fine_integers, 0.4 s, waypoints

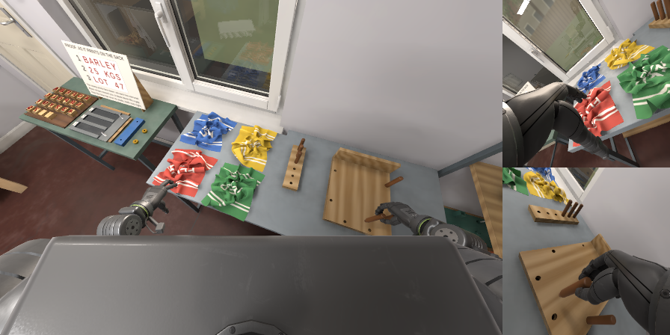R 243 -468 148, 1 1 -100, 99 13 1, 11, tips 13 27 105, 20 51 105, 5 49 105, -8 36 47, -18 35 43. L 306 297 168, 21 -3 -98, -97 13 -21, 81, tips 13 11 103, 20 -89 104, 5 -90 105, -8 -33 56, -18 -33 50. Base. Head 0 62. Camera 114 -1 762, 47 0 -88, 0 -100 0
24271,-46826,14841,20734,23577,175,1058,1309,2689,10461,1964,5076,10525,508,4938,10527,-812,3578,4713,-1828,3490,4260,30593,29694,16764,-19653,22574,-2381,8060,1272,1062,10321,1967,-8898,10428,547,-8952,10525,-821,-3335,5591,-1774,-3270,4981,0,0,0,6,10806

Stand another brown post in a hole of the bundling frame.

21287,-49594,14713,20938,23371,84,0,1411,4188,9961,1832,4311,10254,476,4184,10167,-826,3499,4799,-1799,3495,4249,30573,29695,16765,-19686,22602,-2321,8060,1264,1036,10330,1923,-8904,10425,553,-8954,10525,-828,-3344,5572,-1760,-3267,4975,-2,18,1,11,10805
